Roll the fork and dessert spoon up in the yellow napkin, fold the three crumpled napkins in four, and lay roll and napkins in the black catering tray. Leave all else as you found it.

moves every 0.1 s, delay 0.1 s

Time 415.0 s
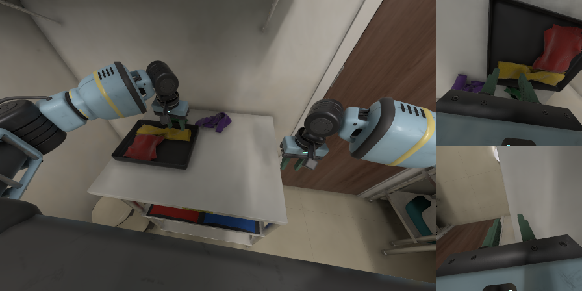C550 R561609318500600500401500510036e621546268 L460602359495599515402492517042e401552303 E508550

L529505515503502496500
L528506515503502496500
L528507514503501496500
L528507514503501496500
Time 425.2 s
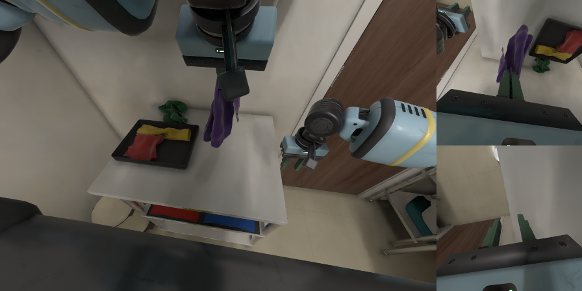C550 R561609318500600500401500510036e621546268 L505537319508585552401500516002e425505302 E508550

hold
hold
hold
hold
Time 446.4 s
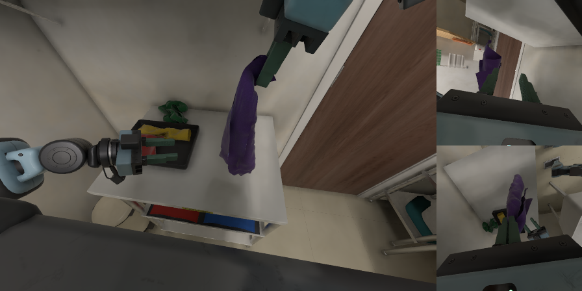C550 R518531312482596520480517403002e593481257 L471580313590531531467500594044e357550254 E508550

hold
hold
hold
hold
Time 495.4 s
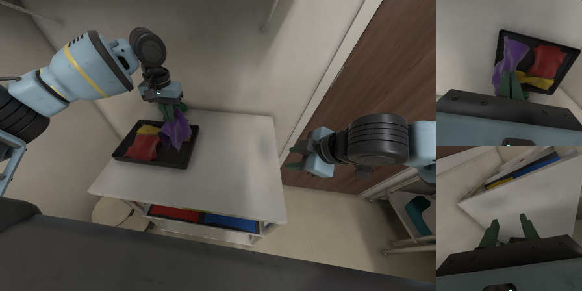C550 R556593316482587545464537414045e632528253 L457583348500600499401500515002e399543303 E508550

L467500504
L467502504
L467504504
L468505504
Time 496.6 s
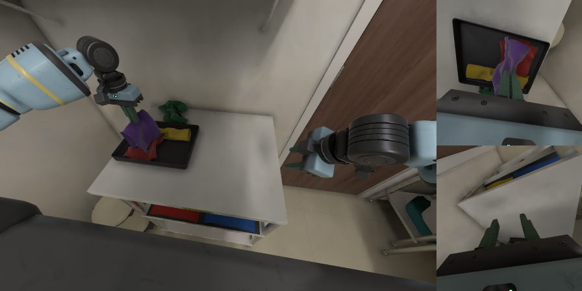C550 R556593316482587545464537414045e632528253 L424588352499600499401500515002e381545290 E508550

L500500500
hold
hold
hold
hold
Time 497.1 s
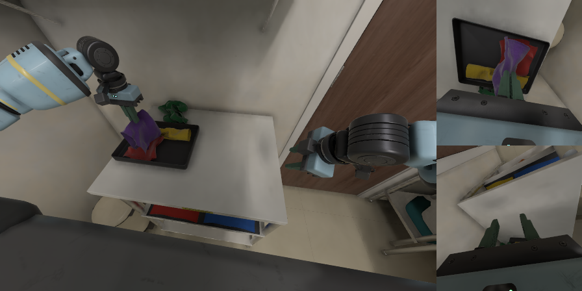C550 R556593316482587545464537414045e632528253 L424588352499600499401500515002e381545290 E508550

hold
hold
L501503500
L502506500501500501500
L504510499501500502500
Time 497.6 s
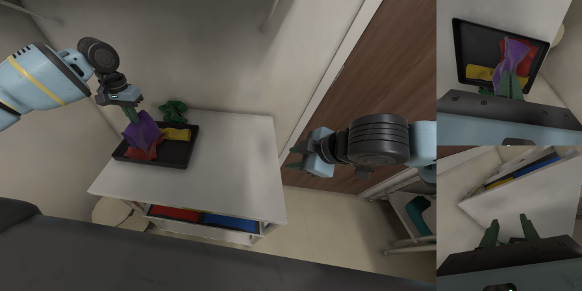C550 R556593316482587545464537414045e632528253 L424589352499600499401499515002e381545290 E508550

L505512499501500502500
L507514499501500503500
L509514499501500503500
L511514498501500504500
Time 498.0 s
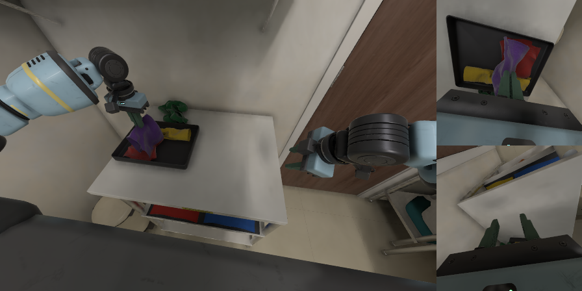C550 R556593316482587545464537414045e632528253 L427595352495600501401495515002e382547291 E508550

L512513498501500505500
L513512498501500505500
L514511498501500505500
L514512497500500505500
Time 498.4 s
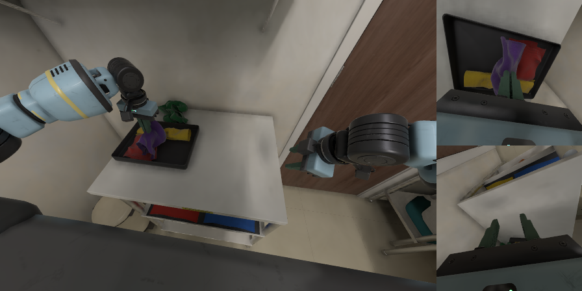C550 R556593316482587545464537414045e632528253 L432600351488599503402488515002e385549294 E508550

L514512497500500505500
L513511498501500505500
L514511498501500505500
L514512498501500505500
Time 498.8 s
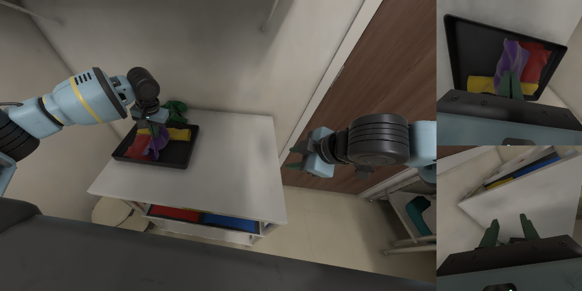C550 R556593316482587545464537414045e632528253 L438605350481598503403480515002e390551297 E508550

L513512498501500505500e514501508
L513511498501500506500
L514511498501500505500
L514512498501500505500
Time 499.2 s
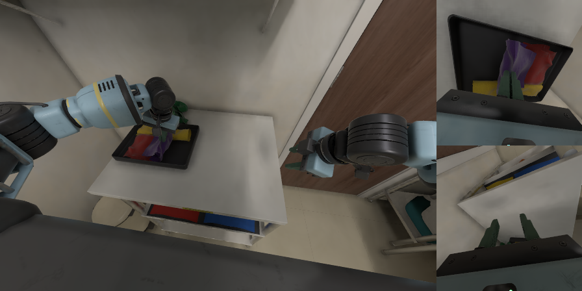C550 R556593316482587545464537414045e632528253 L443610349474596505405473515002e396552301 E508550

L513511498501500505500
L513511498501500506500
L513511498501500506500
L514510498501500506500
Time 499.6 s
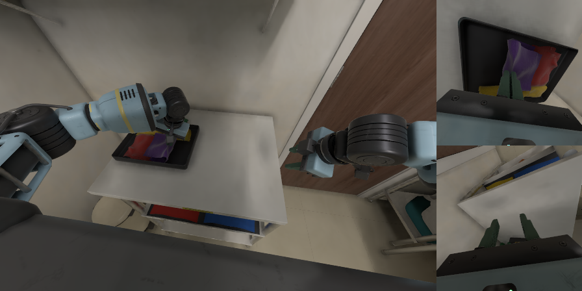C550 R556593316482587545464537414045e632528253 L449615348466594506407466514002e404555304 E508550

L514510498501500506500
L514510498501500506500
L514510498501500506500
L513509498501500505500
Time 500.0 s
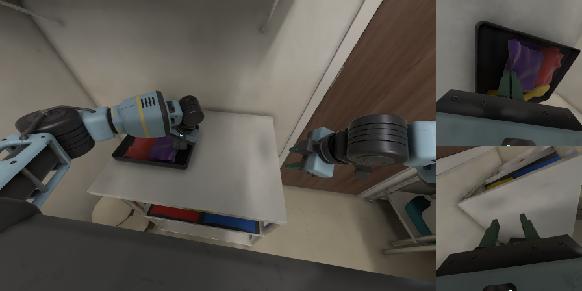C550 R556593316482587545464537414045e632528253 L456620348457590507411456514002e412558307 E508550

L511507498501500504500
L508505498500500503500
L505504499500500502500
L503502500
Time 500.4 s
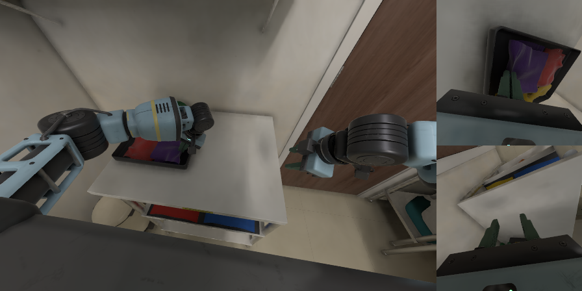C550 R556593316482587545464537414045e631528253 L460623347452587508414451513002e419560308 E508550

L501501500
hold
hold
L500500500500500501510
L500500500500500501507
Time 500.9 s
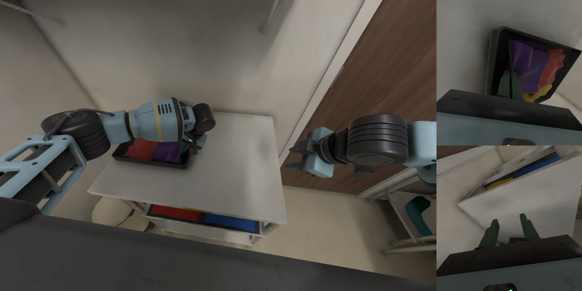C550 R556593316482587545464537414045e632528253 L461623347451587508414451513003e420560308 E508550

hold
hold
L500500500500500500507
hold
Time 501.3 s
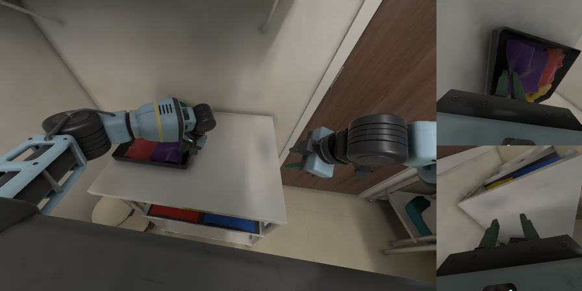C550 R556593316482587545464537414045e632528253 L461624347451587508414450513008e421560308 E508550

hold
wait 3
L502497499e500493502
L504493499e502488503
L507489499500500499500e504485503
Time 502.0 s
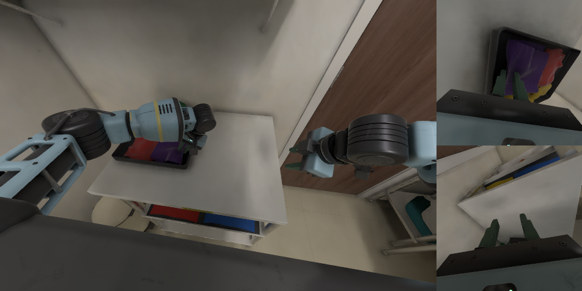C550 R556593316482587545464537414045e632529253 L461623347451587508414450513015e421559309 E508550

L509486499500500499505e506482504
L510484498e507480504
L511481498500500500508e508479503
L510480499e507482502
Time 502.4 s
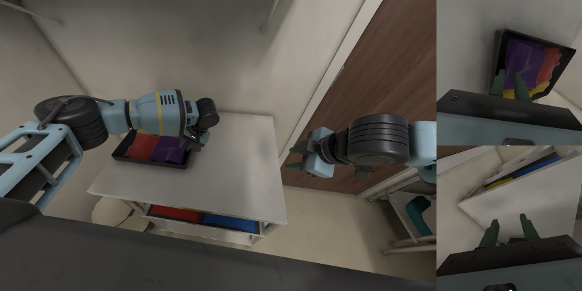C550 R556593316482588545464537414045e632528253 L465617346451587508414451513020e423552310 E508550

L508484499e505485501
L505489499e504489501
L504491500
hold
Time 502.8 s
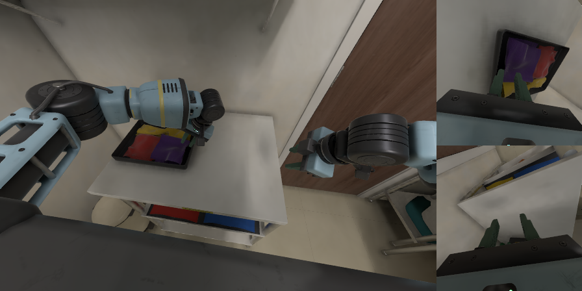C550 R556593316482587545464537414045e632528253 L468610345451587508414451513023e426545311 E508550

hold
hold
L500497501501501498500
L500494502501502496504
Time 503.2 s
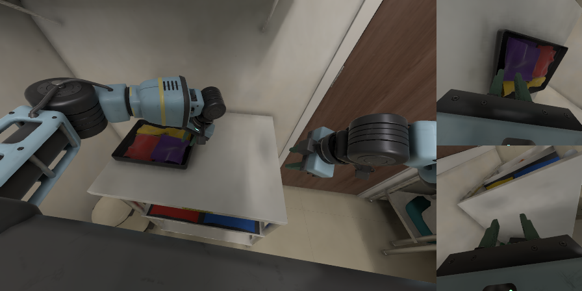C550 R556593316482587545464537414045e632528253 L469609345451587508414451513023e427544311 E508550

L499490504502504495500
L499488505503505493506
L499486508504506491500
L498486510504507491506
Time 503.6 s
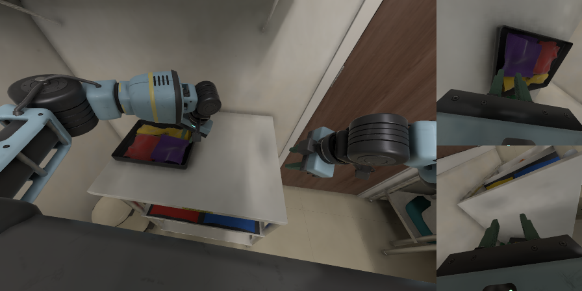C550 R556593316482587545464537414045e632528253 L469605347459590513411457516026e421542310 E508550

L498486512504507490500
L498487513504507490500
L497488514504508490500
L496490514505508491504
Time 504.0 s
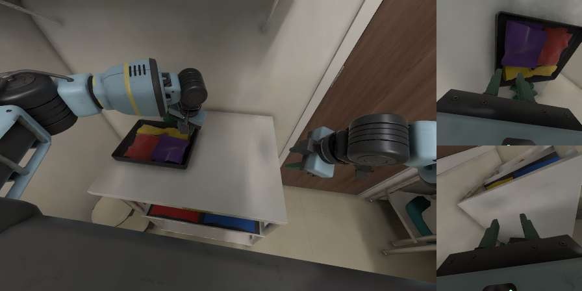C550 R556593316482587545464537414045e632528253 L468599352474594523408469524032e412540308 E508550

L495492516507508493500
L494493518509508496500
L494493521510508497500e486497494
L493493522510508497504
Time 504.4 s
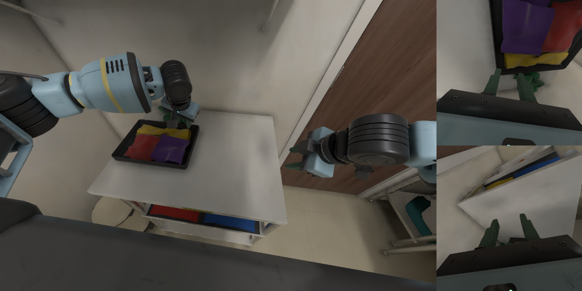C550 R556593316482587545464537414045e632528253 L466595359488593534409476533036e404539305 E508550

L493494521508507497500
L494496519507506497500
L495498515506505498500
L496499511504504498500
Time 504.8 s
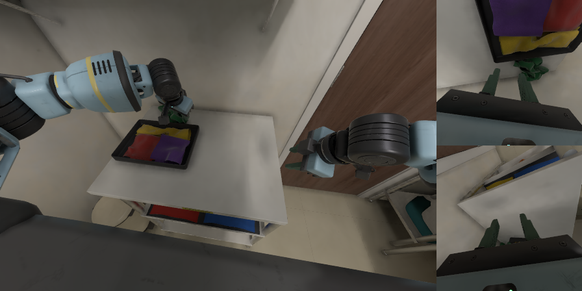C550 R556593316482587545464537414045e632528253 L463593368496588547411476539040e399539303 E508550

L498499506502502499500
hold
hold
hold
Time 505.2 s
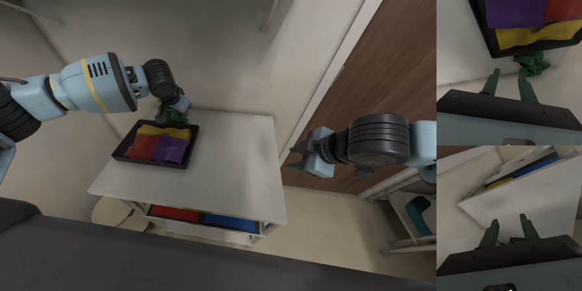C550 R556593316482587545464537414045e632528253 L462592371499586550412475541040e398540302 E508550

L500501501501498499500
L500503503501495499500
L500505505501493498500
L500506507502491498497
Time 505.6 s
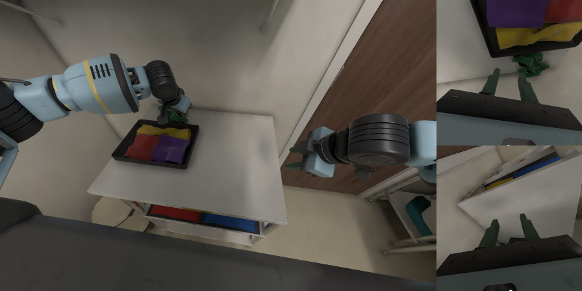C550 R556593316482587545464537414045e632528253 L462593372498586551410476537040e398540302 E508550

L499507508503488498500
L500509508503487497500
L500509509503487497500e511503505
L499508510503486497500
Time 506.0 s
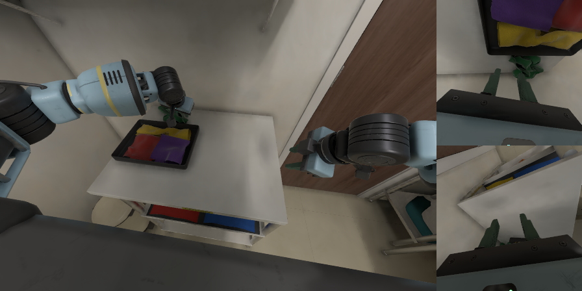C550 R556593316482587545464537414045e632528253 L462597375492584554404479519037e401543304 E508550

L499508509503486497500
L499509509503487497497
L500509509503487497500
L499508509503486497497
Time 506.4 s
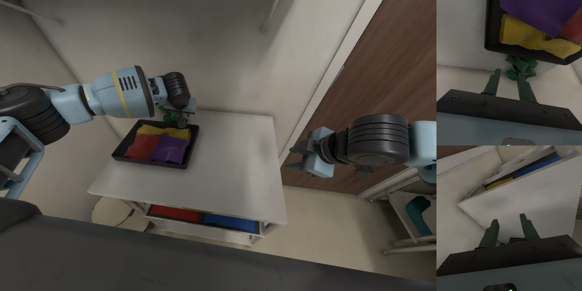C550 R556593316482587545464537414045e632528253 L461600380485582555402483498034e406545306 E508550

L499509508503486497500
L500508509503487497500
L500509509503487497500
L500509508503487497500
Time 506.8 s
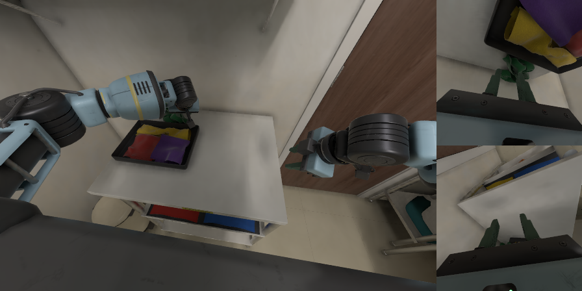C550 R556593316482587545464537414045e632528253 L461604383477581554403488477033e412549308 E508550

L499508508503487497497
L499508508504487497500e515504503
L499509508503486497500e517504503
L500508509503486497500e517505502
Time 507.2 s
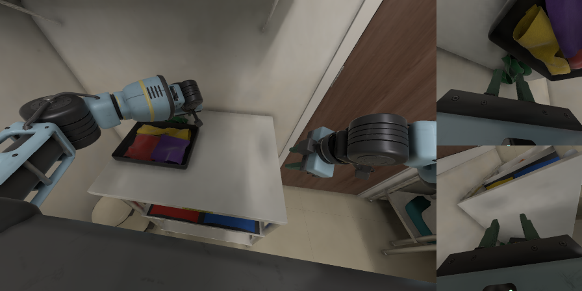C550 R556593316482587545464537414045e632529253 L461608387470579553410494457030e419552309 E508550

L500508507503488497500
L500506506503490498500
L499505505502492498500
L500504503501495499500
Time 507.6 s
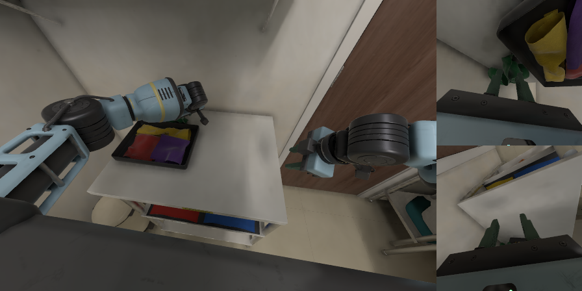C550 R556593316482587545464537414045e632528253 L461611390464579550419499442030e426554310 E508550

L500502502
hold
hold
hold
L498500500500502499500
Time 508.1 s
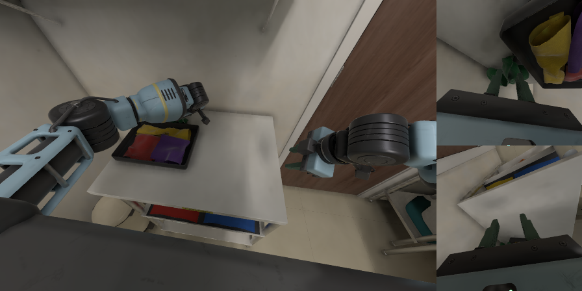C550 R556593316482587545464537414045e632528253 L461612391462579549420500439030e428555310 E508550

L497500501500504498497
L495500501500507497500
L494501501501509497500
L493502501501511496500
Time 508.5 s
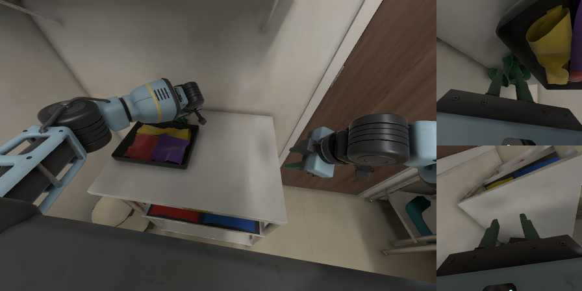C550 R556593316482587545464537414045e632528253 L459612391469580552416503446027e423555310 E508550

L493503502501513496500
L494503502501514496500
L495503501501514495500
L496504501501514495500e477499492
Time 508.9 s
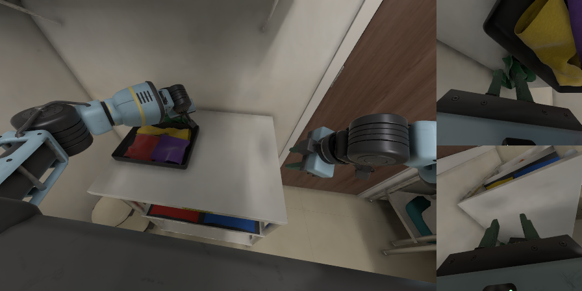C550 R556593316482587545464537414045e632528253 L457613392485580558407509463027e412556307 E508550

L496505501501514495500
L498504501501513495500
L499505501500513495500
L500506501500514496500
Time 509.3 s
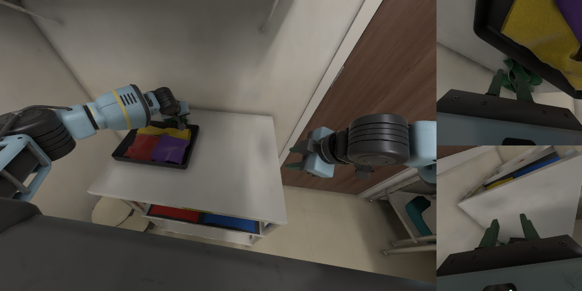C550 R556593316482587545464537414045e632528253 L455615392503580560403517483027e403556304 E508550

L500507500501513496500
L501507501501510496500
L501507503501506498500
L502510506500503499500
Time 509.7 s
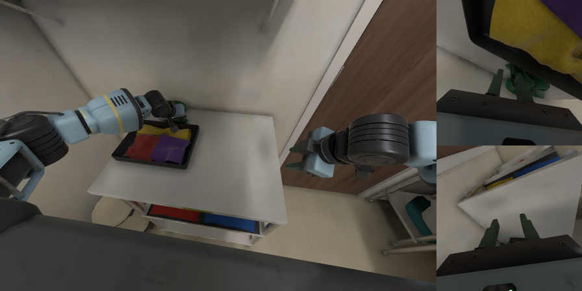C550 R556593316482587545464537414045e632528253 L455618393518578559402522500027e399558301 E508550

L504512509
L504513510
L503512510
L502510508
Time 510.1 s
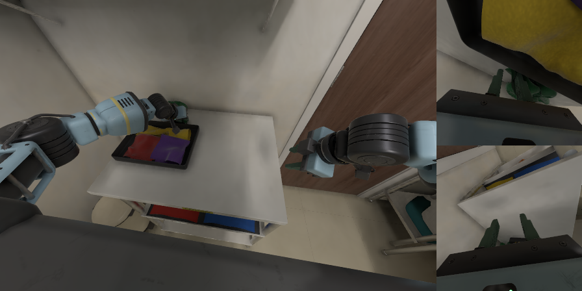C550 R556593316482587545464537414045e632528253 L457623396519579559403523502027e403561302 E508550

L502506505
L501503503
L501501501
hold
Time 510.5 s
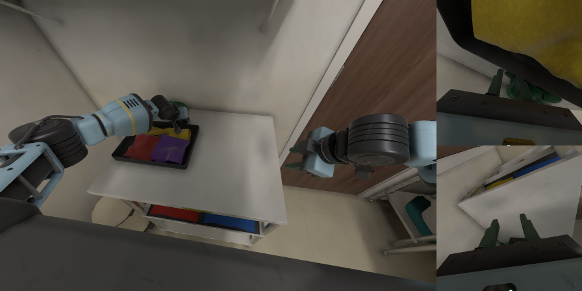C550 R556593316482587545464537414045e632528253 L457626399519578559403523502027e406563304 E508550

hold
L500500500500500500493
hold
L500500500500500500494
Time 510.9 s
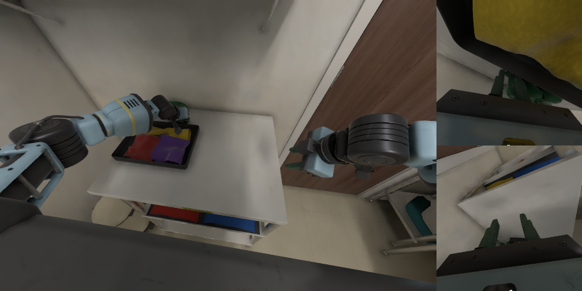C550 R556593316482587545464537414045e632528253 L458626399519578559403523502020e407563304 E508550

hold
L500500500500500500494
hold
L500500500500500500495
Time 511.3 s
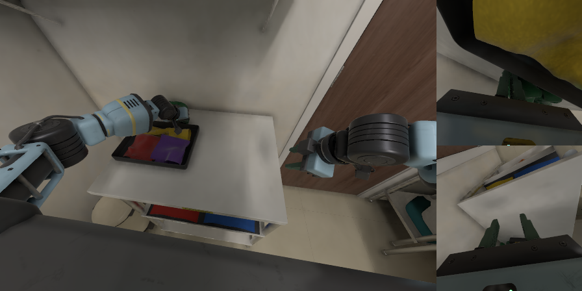C550 R556593316482587545464537414045e632528253 L458626399519578559403523502006e407563304 E508550

hold
hold
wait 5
L499497500
L500491501
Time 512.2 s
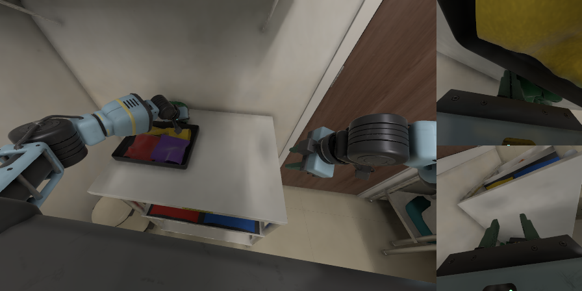C550 R556593316482587545464537414045e632528253 L458625399519578559403523502002e406563304 E508550

L502482502e499488502
L503476502
L505472502500500501500
L507471502500502502500
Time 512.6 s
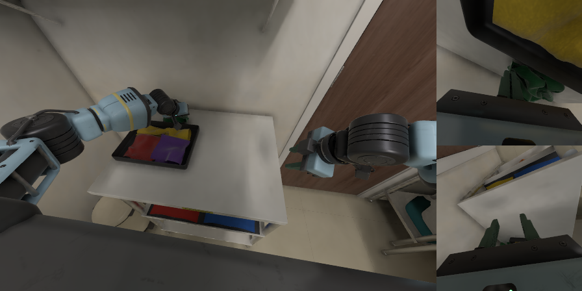C550 R556593316482587545464537414045e632528253 L458618399519578559403523502002e406559304 E508550

L512471502501504502500
L516473501501505502500
L521473500501505503500
L524474500501505503500e512485506
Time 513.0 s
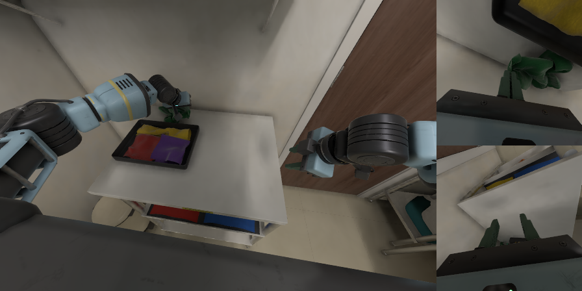C550 R556593316482587545464537414045e632528253 L463606400520578559402520507002e407554306 E508550

L527476499502506503500e514485506
L528478498502506503500
L528479498501506503500
L528483497501506503500
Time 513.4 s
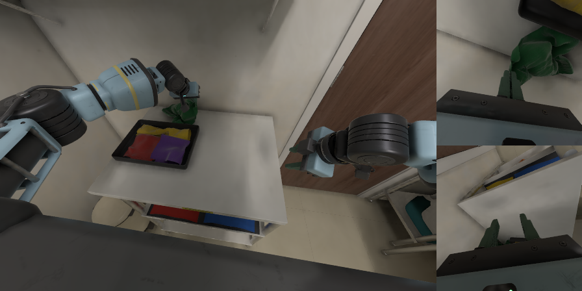C550 R556593316482587545464537414045e632528253 L474595400521578559402515515002e413548308 E508550

L530483495502507503500
L532484494501509503500
L535485493501509503500
L537487492501509503500e523490504
